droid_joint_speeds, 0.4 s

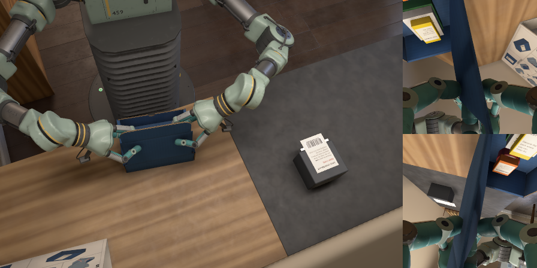R joints 88 40 -72 86 -79 76 37, 571 -74 1035, 8 80 -59, -96 21 16, 7, tips 0 -15 143, 11 10 143, -5 0 140. L joints 81 33 -60 85 -93 82 42, 574 33 1034, 7 -81 -59, 97 20 -16, 15, tips 0 20 144, 15 -10 144, -8 -4 142. Torso joints 276. Base. Camera 980 -70 2024, -36 16 -92, 26 96 6

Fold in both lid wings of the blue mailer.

[0.00, 0.00, 0.00, 0.00, 0.00, 0.00, 0.00, 0.87, 0.000, 0.015, -0.010, -0.010, -0.011, -0.014, 0.015, -0.007, -0.015, 0.00, 0.00, 0.00, 0.00, 0.00, 0.00, 0.00, 1.00, 0.000, -0.013, -0.005, -0.014, 0.008, -0.007, 0.020, 0.008, -0.012, 0.000, 0.000, 0.000, 0.000]
